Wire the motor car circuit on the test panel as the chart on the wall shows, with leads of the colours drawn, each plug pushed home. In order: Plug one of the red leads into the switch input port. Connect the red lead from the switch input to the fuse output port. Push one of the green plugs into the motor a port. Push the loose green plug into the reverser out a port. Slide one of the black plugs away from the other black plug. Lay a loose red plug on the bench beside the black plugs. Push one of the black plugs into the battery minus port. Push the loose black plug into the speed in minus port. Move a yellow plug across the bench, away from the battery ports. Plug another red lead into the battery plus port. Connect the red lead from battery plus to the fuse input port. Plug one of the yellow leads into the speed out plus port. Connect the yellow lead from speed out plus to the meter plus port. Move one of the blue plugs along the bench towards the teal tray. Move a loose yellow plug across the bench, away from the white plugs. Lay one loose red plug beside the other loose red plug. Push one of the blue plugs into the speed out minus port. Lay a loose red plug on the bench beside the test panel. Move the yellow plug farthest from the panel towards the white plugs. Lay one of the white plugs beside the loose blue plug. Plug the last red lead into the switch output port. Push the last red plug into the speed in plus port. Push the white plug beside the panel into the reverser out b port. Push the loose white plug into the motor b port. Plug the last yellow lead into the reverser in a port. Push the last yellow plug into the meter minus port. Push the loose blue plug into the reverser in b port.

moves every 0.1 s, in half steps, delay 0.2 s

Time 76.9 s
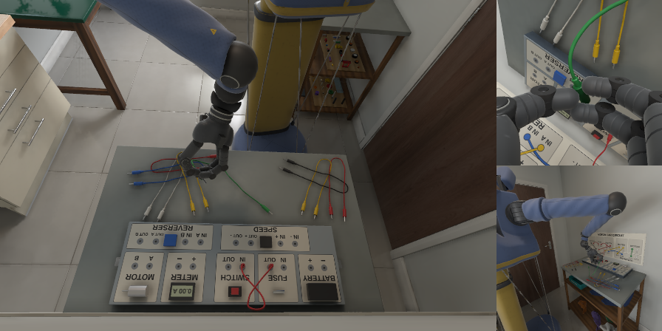C559 R480658338469582451584547526000t500488659i515512661m485501657e412533389

R453494460513460536500
R457494456515460536500
R460496450515460538500
R461496445517460539500
R465496443517462539500e496512503
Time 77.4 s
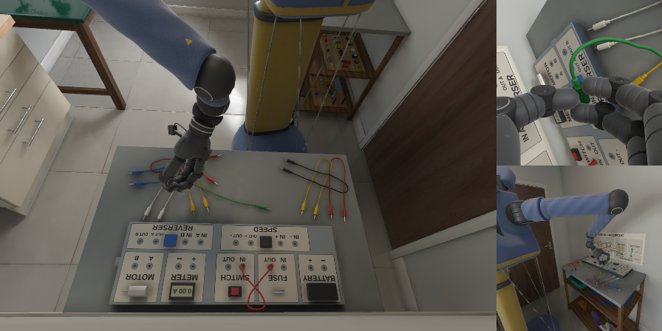C559 R463658326461576448541565563000t500488659i515512661m485501657e408533394

R465496441517462539500e495518505
R464498439517464537500
R462498433519464537500e502508498
R463498431519464537500e504506497
R461504430519468537500e502518498
